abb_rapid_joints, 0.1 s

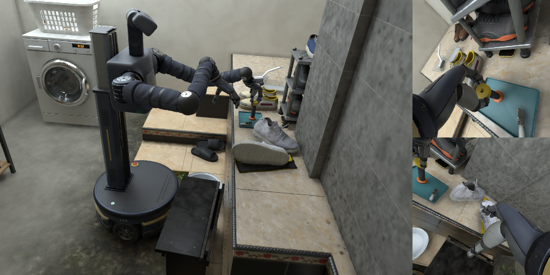R joints 94 25 -78 112 62 -98 82, 508 -30 904, 0 0 -100, 100 0 0, 96, tips 15 -12 123, 21 106 124, 4 106 125, -13 107 122, -28 104 102. L joints 60 23 -39 77 12 -105 68, 675 274 794, 1 0 -100, -64 -77 -1, 34, tips 15 -21 124, 23 -69 125, 6 -71 125, -10 -42 56, -22 -41 51. Torso joints 507. Base. Camera 566 -1436 1564, -8 85 -53, 99 14 6
T_ROB_R: MoveAbsJ [94.4,25.3,-77.9,112.4,61.7,-98.1,81.9], vmax, fine, tool0;
T_ROB_R: g_MoveTo 96.0;
T_ROB_R: Set_thumb [14.9,-12.0,123.1];
T_ROB_R: Set_index [21.1,105.6,124.2];
T_ROB_R: Set_middle [3.9,106.3,125.3];
T_ROB_R: Set_ring [-12.5,106.7,121.6];
T_ROB_R: Set_little [-28.1,104.4,102.2];
T_ROB_L: MoveAbsJ [59.8,22.8,-38.9,77.0,11.8,-105.4,68.4], vmax, fine, tool0;
T_ROB_L: g_MoveTo 33.9;
T_ROB_L: Set_thumb [14.9,-21.2,124.0];
T_ROB_L: Set_index [23.3,-69.5,125.1];
T_ROB_L: Set_middle [6.2,-70.8,125.3];
T_ROB_L: Set_ring [-9.7,-42.0,56.3];
T_ROB_L: Set_little [-21.9,-41.4,51.2];
Set_torso [507.2];
Set_base [0.0,0.0,0.0];

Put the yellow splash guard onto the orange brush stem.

T_ROB_R: MoveAbsJ [94.3,25.1,-78.0,112.0,61.7,-98.0,81.7], vmax, fine, tool0;
T_ROB_L: MoveAbsJ [58.9,22.7,-39.0,76.3,11.5,-104.1,68.7], vmax, fine, tool0;
T_ROB_L: g_MoveTo 19.3;
T_ROB_L: Set_thumb [16.2,-41.1,119.2];
T_ROB_L: Set_index [22.7,-59.7,123.3];
T_ROB_L: Set_middle [6.0,-61.5,122.3];
T_ROB_L: Set_ring [-9.9,-41.7,56.3];
T_ROB_L: Set_little [-21.4,-41.0,51.5];
